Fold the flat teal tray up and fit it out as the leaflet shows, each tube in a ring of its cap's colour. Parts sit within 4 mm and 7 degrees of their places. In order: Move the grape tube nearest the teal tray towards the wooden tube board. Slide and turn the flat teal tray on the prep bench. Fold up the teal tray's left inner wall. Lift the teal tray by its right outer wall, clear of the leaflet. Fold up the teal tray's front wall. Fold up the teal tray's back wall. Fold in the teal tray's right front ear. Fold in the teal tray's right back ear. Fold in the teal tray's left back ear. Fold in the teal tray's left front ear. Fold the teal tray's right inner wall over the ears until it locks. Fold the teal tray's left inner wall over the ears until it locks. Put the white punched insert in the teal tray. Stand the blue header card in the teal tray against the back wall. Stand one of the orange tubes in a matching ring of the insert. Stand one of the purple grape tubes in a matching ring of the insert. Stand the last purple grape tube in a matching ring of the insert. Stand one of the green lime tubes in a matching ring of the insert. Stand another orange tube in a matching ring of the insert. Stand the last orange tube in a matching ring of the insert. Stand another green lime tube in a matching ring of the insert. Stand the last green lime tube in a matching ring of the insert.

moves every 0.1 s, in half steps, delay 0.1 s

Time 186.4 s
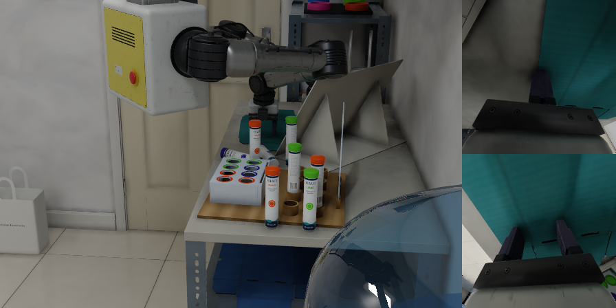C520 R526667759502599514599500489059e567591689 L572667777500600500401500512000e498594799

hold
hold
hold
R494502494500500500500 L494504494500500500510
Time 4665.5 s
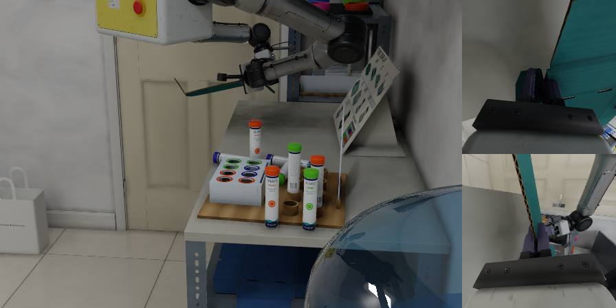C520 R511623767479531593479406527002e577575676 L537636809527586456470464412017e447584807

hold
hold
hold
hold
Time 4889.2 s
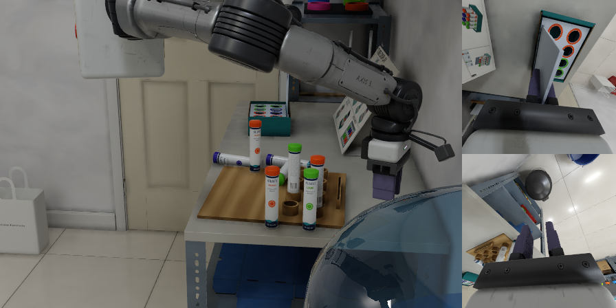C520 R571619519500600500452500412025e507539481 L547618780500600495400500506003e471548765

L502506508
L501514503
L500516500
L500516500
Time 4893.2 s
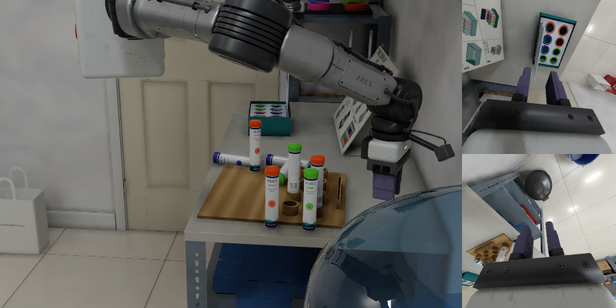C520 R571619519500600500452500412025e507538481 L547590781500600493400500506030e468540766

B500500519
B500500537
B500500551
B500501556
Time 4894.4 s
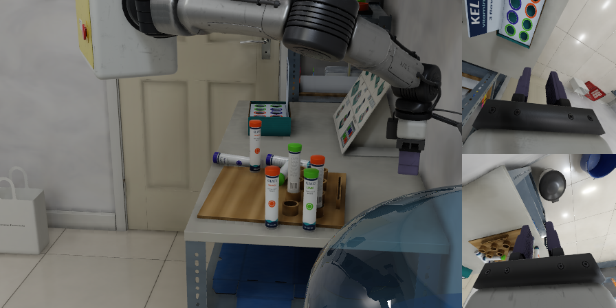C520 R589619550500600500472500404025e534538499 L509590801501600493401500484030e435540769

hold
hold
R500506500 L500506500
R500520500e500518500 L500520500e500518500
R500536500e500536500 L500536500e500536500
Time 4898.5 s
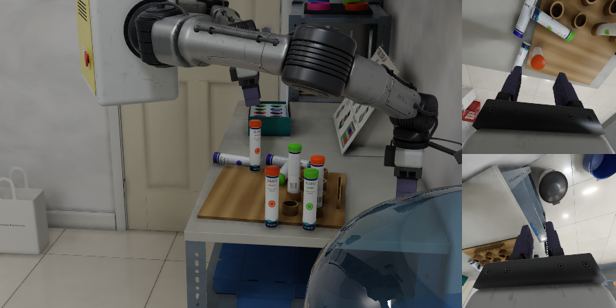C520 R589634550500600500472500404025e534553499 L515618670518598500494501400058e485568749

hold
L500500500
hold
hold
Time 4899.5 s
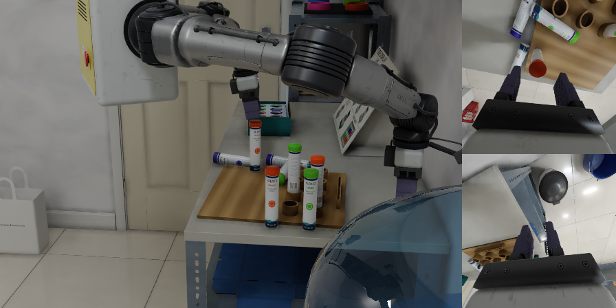C520 R589634550500600500472500404025e534553499 L515628671517598499495500400059e483573749

L501542503e496518500
L499536502e496516500
L500522500
hold
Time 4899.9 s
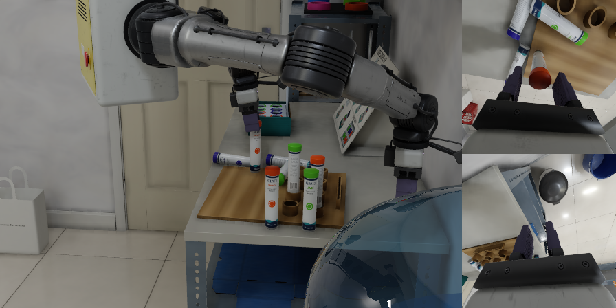C520 R589634550500600500472500404025e534553499 L515635672517598499495500400056e482577749

hold
L500498500500500500474
hold
L500500500
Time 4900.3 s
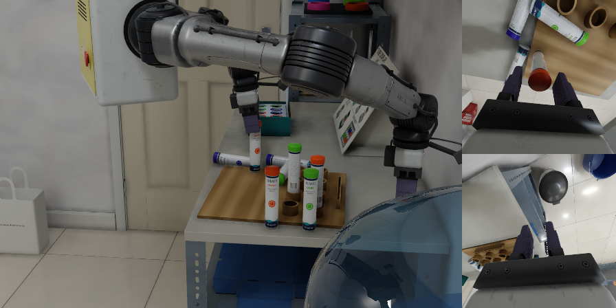C520 R589634550500600500472500404025e534553499 L515635672517598499495500400053e482577749

hold
hold
hold
hold
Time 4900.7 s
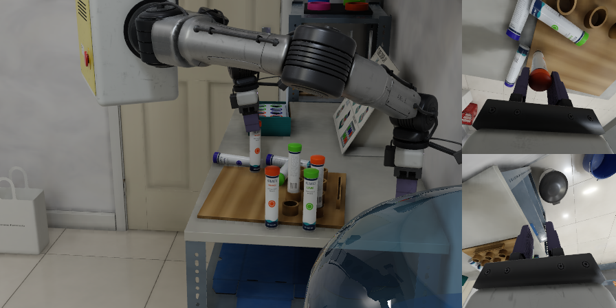C520 R589634550500600500472500404025e534553499 L515635672517598499495500400034e482577749

hold
L500480500500500500494
L500458504
L503448521
L507452542501500498500
L508466571502500497500
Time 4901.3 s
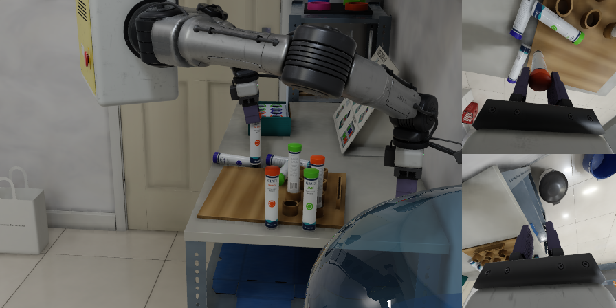C520 R589634550500600500472500404025e534553499 L515627675518598499495500400033e479570753

L511482592505500496500
L514490603506500494500
L514492603506500494500e418472541
L513492604505500496500e424472531
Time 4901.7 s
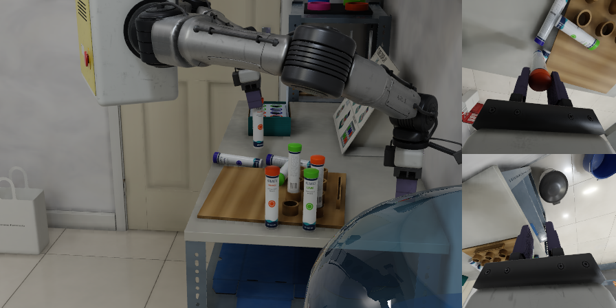C520 R589634550500600500472500404025e534553499 L518623694521598502494504400033e462565762

L513490604505500496500e425480526
L514490603504500493500e428484521
L512490602504500493500e437482515
L512490602506500494500
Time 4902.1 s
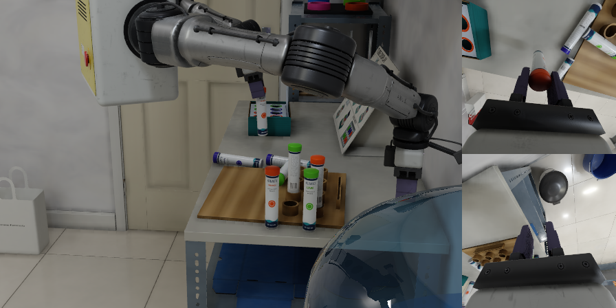C520 R589634550500600500472500404025e534553499 L521621717525597505494507400033e447560767

L514492603506500494500
L514492603505500496500
L514490603505498496500
L514490603506498494500
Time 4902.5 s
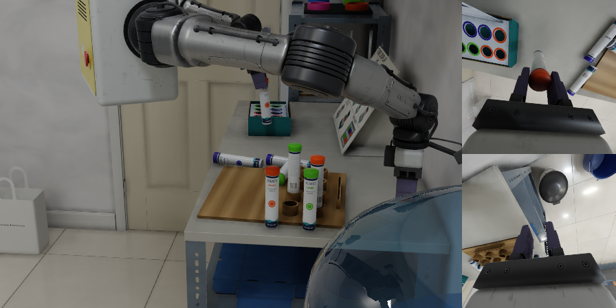C520 R589634550500600500472500404025e534553499 L524619739528596509495510401033e437559769

L513492600506500494500
L517496590505500496500
L523502573503500495500
L528512543
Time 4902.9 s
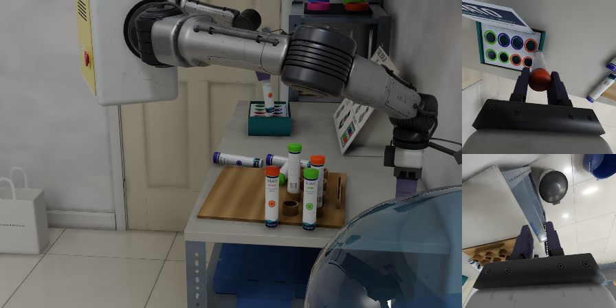C520 R589634550500600500472500404025e534553499 L527618760531594512496514401033e434559769

L527518517
L518514504
L507504500e507494500
hold
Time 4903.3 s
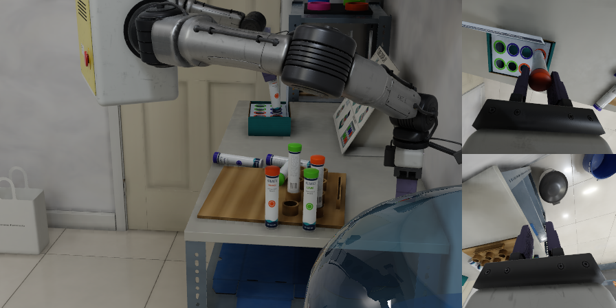C520 R589634550500600500472500404025e534553499 L532621764533594512496514401033e438559769

hold
R500500500
hold
hold
L499510497502500501500
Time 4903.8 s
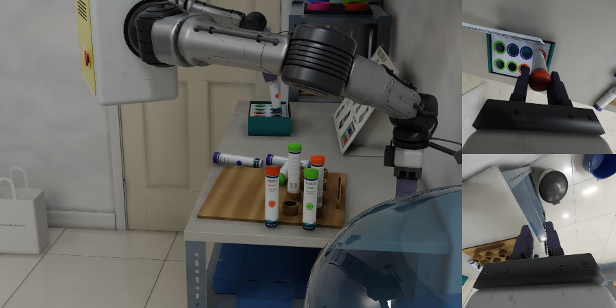C520 R589634550500600500472500404025e534553499 L532620764533594512496514401033e438559769

L500518493
L498518492
L494512494
L495510497499498502500
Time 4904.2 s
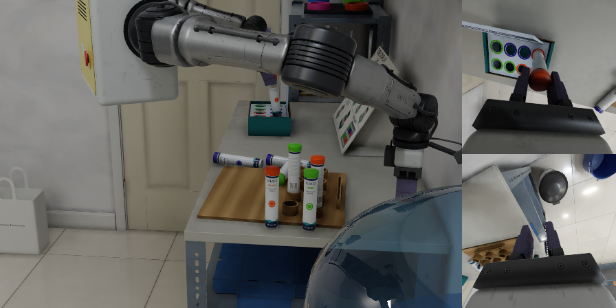C520 R589634550500600500472500404025e534553499 L532624762532594513495515401033e438560768

L500510500497498505500
L509510505493500507500
L515510514491500511500
L519518519486500515500
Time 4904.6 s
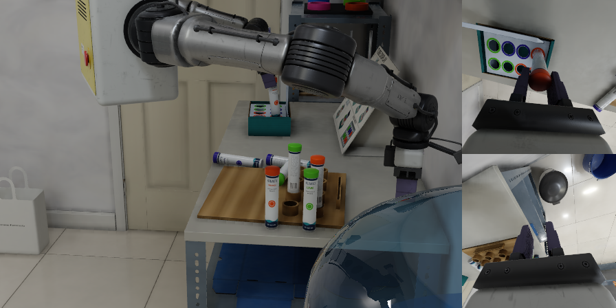C520 R589634550500600500472500404025e534553499 L533626764527596509495510401033e442561768

L521528520484500518500
L515538514489500514500
L507540507494500506500
L501534503
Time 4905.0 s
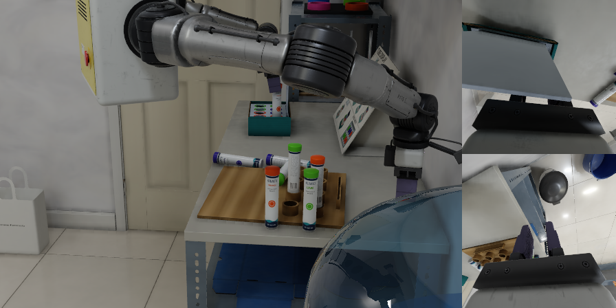C520 R589634550500600500472500404025e534553499 L536634767517599500495501400033e450564766

L499524502
L500510500500500500500
hold
hold
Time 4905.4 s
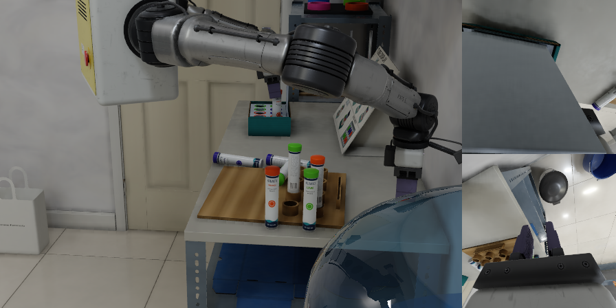C520 R589634550500600500472500404025e534553499 L536637767517598500495501400033e451565766

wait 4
L501502498499500502510
hold
hold
hold
L499490502
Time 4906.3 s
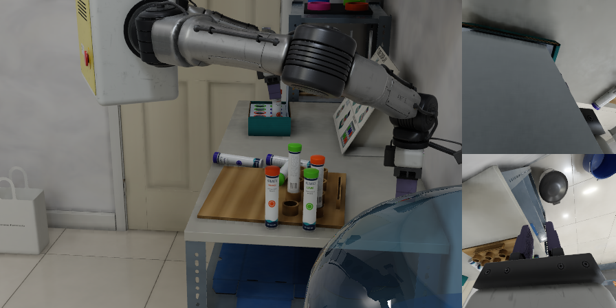C520 R589634550500600500472500404025e534553499 L536637766517599499495500400043e451565766

L499474502
L497458501
L494448499e487474506
L477452491
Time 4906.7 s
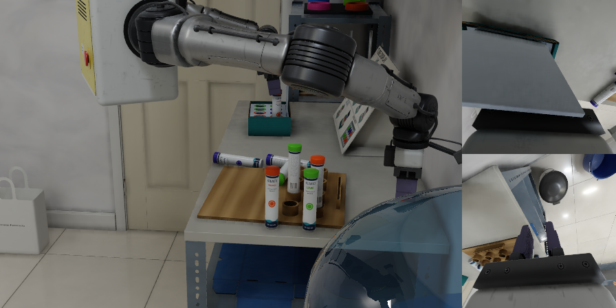C520 R589634550500600500472500404025e534553499 L536630767517599499495500400043e449562767

L454464476
L437480461
L433494452
L443500455
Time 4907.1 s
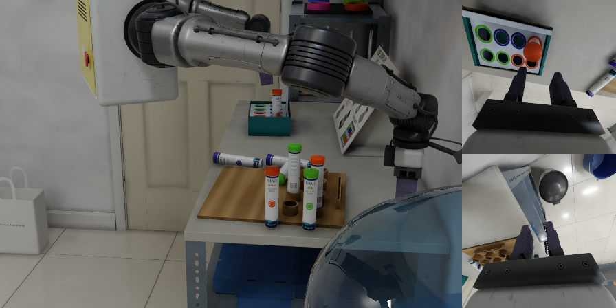C520 R589634550500600500472500404025e534553499 L525624761517599500495501400043e437559769

L460502466
L477500481
L491500492
L498500499500500500500
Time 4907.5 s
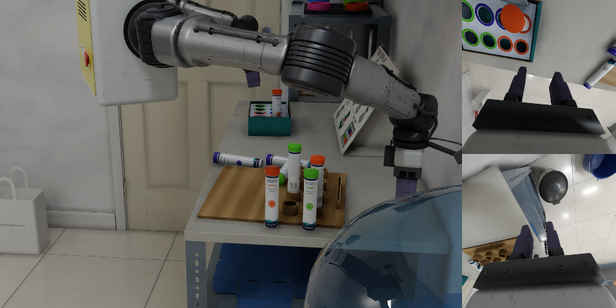C520 R589634550500600500472500404025e534553499 L517624754517599500495501400043e432559769

hold
hold
B500500497
B500500488
B500500475
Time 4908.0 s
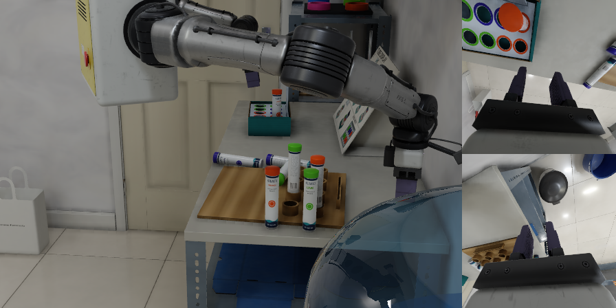C520 R588634548500600500471500404025e533553498 L519624753517599500493501400043e434559769

B500500462
B500500451
B500500442
B500500434
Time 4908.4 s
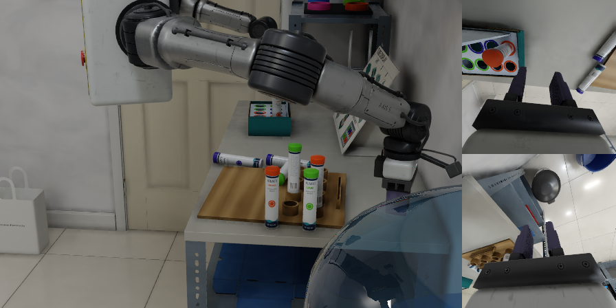C520 R577634528500600500458500409025e515553486 L538624741517599497480501402043e455559768

B500500428
B500500425
B500500423
B500500425
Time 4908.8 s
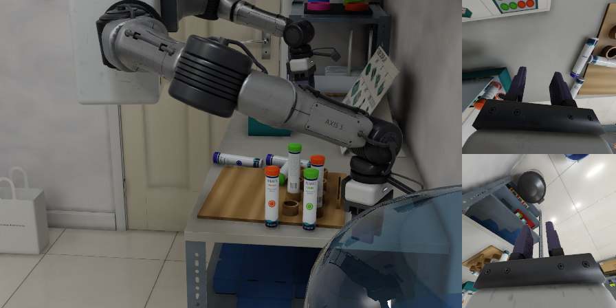C520 R553634499501600500438500421025e484553472 L563624715515599493458500409043e488559761

B500500429
B500500435
B500500442
B500500452
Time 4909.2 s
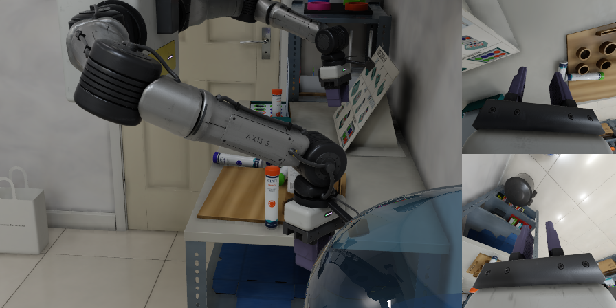C520 R528634478501600500424500435025e454553466 L580624688514599491441500419043e516559748

B500500464
B500500476
B500500489
hold
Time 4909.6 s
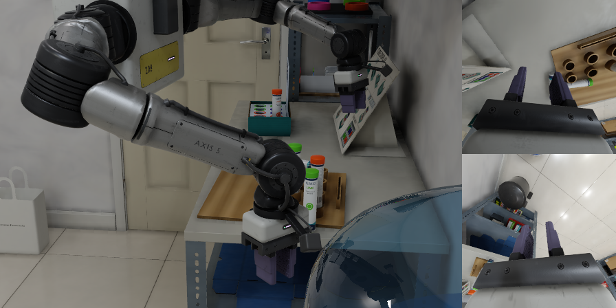C520 R516634472501600500419500441025e442553465 L585624677513599490435501424043e526559741

hold
R500498500 L500498500 B500500499
R500488500e500488500 L500490500e500488500
R500474500e500474500 L500474500e500474500
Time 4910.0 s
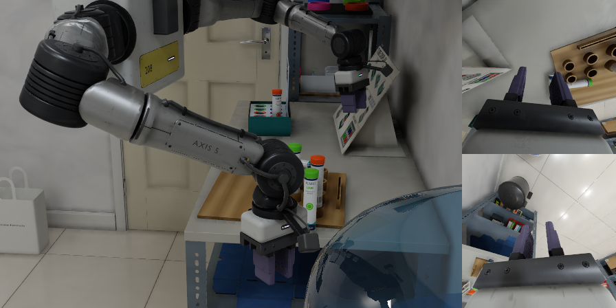C520 R516633472500600500419500441025e442553465 L585623677513599489435501424043e526558741

R500460500e498462499 L500460500e500462500
R500452500e496458500 L500450500e500458500
R500450500e497458501 L500452500e500458500
R500460500e500462500 L501462498e500464500
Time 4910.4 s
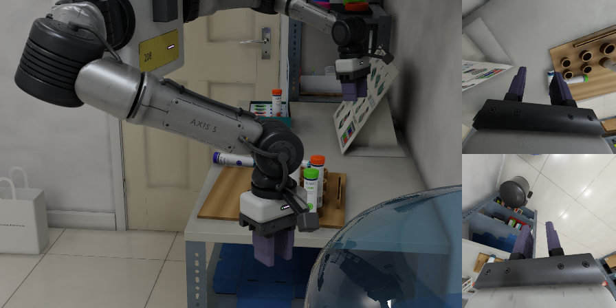C520 R516623472501600500419500441025e441544465 L585613677513599490435501424043e526550741

R500464500e500464500 L501464498e501464498
R500460500e500460500 L500458500e500458500
R500460500e500456500 L500458500e500456500
R500458500e500456500 L500456500e500456500
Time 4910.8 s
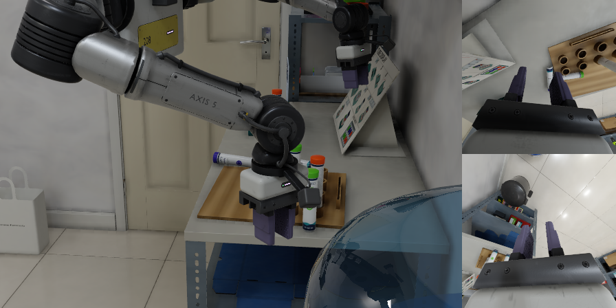C520 R516614472501600500419500441025e441535465 L585604677513599489435501424043e526541741

R500456500e500456500 L500458500e500458500
R500458500e500458500 L500458500e500458500
R500464500e502460501 L500464500e501460498
R500474500e504462500 L500474500e501462498
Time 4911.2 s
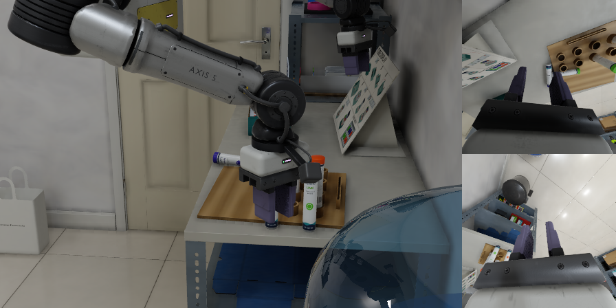C520 R516605472500600500419500441025e442526465 L585595677513599489435501424043e526532741

R500488500 L500488500
R500498500
hold
hold
